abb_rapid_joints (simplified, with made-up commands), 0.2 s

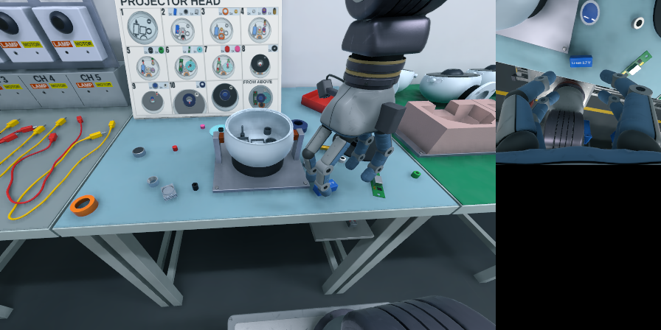R joints -5 -19 132 -2 73 78, 541 12 829, -11 -4 -99, 29 -96 0, 66, tips 18 -41 147, 18 41 147, -18 41 147, -18 -41 147. Torso joints 95. Base. Head -4 43. Camera 317 184 1071, 73 -5 -68, -7 -100 0
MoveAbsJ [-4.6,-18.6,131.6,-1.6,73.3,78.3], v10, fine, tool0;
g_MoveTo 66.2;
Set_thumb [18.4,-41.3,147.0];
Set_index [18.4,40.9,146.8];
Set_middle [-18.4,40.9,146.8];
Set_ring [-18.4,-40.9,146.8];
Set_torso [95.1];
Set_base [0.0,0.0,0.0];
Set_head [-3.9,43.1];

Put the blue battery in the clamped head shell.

MoveAbsJ [-3.6,-17.9,134.2,-1.7,70.1,77.4], v100, fine, tool0;
g_MoveTo 46.7;
Set_thumb [18.4,-30.3,147.0];
Set_index [18.4,28.9,146.8];
Set_middle [-18.4,28.9,146.8];
Set_ring [-18.4,-28.9,146.8];
Set_head [-4.0,43.1];
